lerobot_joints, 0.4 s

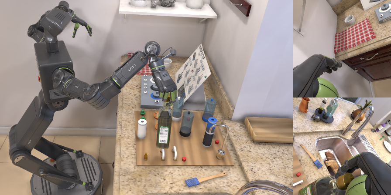R joints 139 70 -101 72 55 -114 58, 398 -616 352, 1 0 -100, 23 -97 0, 18, tips 16 29 124, 25 61 126, 8 63 125, -10 43 56, -22 42 51. L joints 113 107 -62 131 103 -98 26, 260 401 251, 0 -1 -100, -100 0 0, 96, tips 15 12 123, 21 -106 124, 4 -106 125, -13 -107 122, -28 -104 102. Torso joints 420. Base. Camera -95 -1439 1022, 36 74 -57, 92 -39 7
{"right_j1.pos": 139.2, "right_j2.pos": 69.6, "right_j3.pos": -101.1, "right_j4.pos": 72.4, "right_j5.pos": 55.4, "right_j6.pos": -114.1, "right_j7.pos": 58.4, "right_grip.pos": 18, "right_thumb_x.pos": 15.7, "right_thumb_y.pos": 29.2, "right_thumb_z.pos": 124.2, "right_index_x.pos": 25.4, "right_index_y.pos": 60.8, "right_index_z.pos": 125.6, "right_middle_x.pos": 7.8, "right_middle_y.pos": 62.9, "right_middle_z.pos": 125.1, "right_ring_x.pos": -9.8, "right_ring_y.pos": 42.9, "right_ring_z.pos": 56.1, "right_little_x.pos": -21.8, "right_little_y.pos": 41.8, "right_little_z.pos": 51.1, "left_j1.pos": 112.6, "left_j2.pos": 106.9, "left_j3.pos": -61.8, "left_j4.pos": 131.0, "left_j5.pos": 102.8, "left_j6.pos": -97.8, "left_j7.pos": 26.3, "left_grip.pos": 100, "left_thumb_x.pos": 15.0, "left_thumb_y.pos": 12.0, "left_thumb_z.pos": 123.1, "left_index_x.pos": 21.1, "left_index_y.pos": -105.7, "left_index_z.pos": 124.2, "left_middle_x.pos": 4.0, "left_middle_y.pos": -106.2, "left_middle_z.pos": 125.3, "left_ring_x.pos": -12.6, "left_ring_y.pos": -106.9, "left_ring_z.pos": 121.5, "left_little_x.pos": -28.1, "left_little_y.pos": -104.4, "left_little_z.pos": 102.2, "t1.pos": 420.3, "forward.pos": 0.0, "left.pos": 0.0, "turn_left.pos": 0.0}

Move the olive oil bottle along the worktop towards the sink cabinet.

{"right_j1.pos": 139.9, "right_j2.pos": 75.4, "right_j3.pos": -103.8, "right_j4.pos": 64.2, "right_j5.pos": 44.4, "right_j6.pos": -112.2, "right_j7.pos": 59.8, "right_grip.pos": 3, "right_thumb_x.pos": 21.6, "right_thumb_y.pos": 66.4, "right_thumb_z.pos": 107.1, "right_index_x.pos": 19.9, "right_index_y.pos": 40.6, "right_index_z.pos": 117.4, "right_middle_x.pos": 5.5, "right_middle_y.pos": 45.8, "right_middle_z.pos": 116.7, "right_ring_x.pos": -10.0, "right_ring_y.pos": 42.8, "right_ring_z.pos": 55.9, "right_little_x.pos": -21.4, "right_little_y.pos": 41.8, "right_little_z.pos": 51.1, "left_j1.pos": 112.6, "left_j2.pos": 107.2, "left_j3.pos": -62.0, "left_j4.pos": 131.1, "left_j5.pos": 102.7, "left_j6.pos": -97.5, "left_j7.pos": 26.2, "left_grip.pos": 100, "left_thumb_x.pos": 15.0, "left_thumb_y.pos": 12.0, "left_thumb_z.pos": 123.1, "left_index_x.pos": 21.1, "left_index_y.pos": -105.6, "left_index_z.pos": 124.2, "left_middle_x.pos": 4.0, "left_middle_y.pos": -106.2, "left_middle_z.pos": 125.3, "left_ring_x.pos": -12.6, "left_ring_y.pos": -106.9, "left_ring_z.pos": 121.5, "left_little_x.pos": -28.2, "left_little_y.pos": -104.3, "left_little_z.pos": 102.2, "t1.pos": 421.5, "forward.pos": 0.0, "left.pos": 0.0, "turn_left.pos": 0.0}
